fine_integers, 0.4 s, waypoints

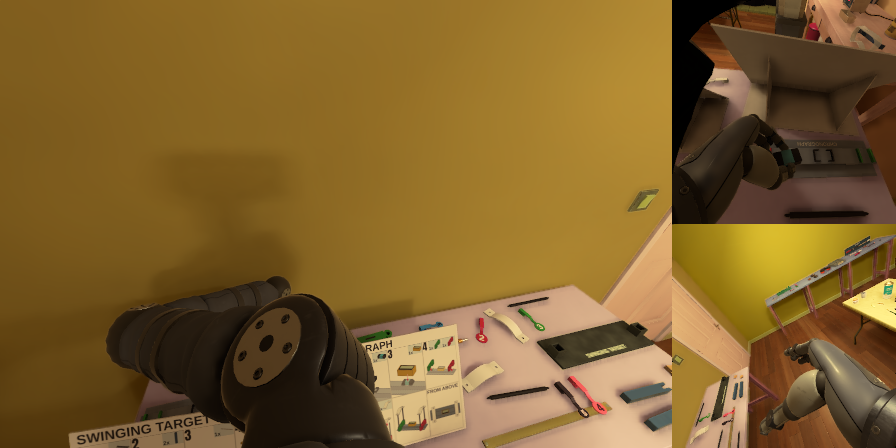R 498 -335 587, 40 76 -50, 86 -51 -8, 96, tips 15 -12 123, 21 106 124, 4 106 125, -13 107 122, -28 104 102. L -83 523 129, -66 6 -75, -24 93 29, 8, tips 14 -31 124, 16 -64 125, 7 -45 63, -10 -43 56, -22 -42 50. Base. Head 77 32. Camera 70 87 808, 19 83 -52, 98 -22 0
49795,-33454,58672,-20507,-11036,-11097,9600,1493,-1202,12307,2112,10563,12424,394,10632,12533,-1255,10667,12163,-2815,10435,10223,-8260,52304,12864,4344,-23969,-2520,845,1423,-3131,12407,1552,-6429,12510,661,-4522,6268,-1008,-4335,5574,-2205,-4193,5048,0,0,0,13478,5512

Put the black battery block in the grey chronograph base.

49905,-33378,58602,-20510,-11038,-11096,9600,1492,-1200,12307,2112,10562,12425,393,10631,12533,-1256,10666,12164,-2816,10434,10224,-16725,51147,7864,1106,-24441,-1311,0,1607,-4212,12120,1639,-5451,12248,660,-4457,6266,-1019,-4358,5563,-2134,-4109,5117,-2,0,3,13474,5511
